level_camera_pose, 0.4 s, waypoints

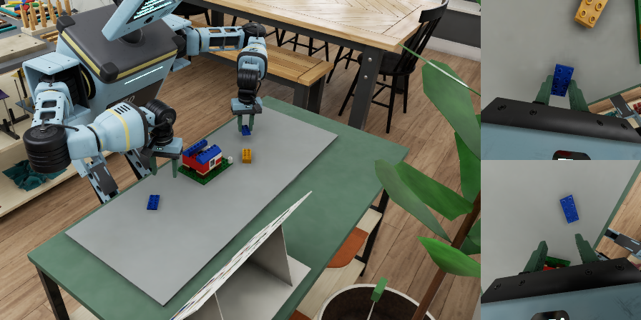R -202 827 1031, 0 100 1, -99 0 14, 55. L 54 881 1386, 0 100 0, -98 0 -19, 31. Base. Camera 938, 2 60 80, 100 -4 0
R449707508500600501401500514055 L514720597500600500402500481031 B500500500

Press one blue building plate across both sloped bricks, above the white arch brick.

R441720499499600500400499499055 L504705583500600501408500460000
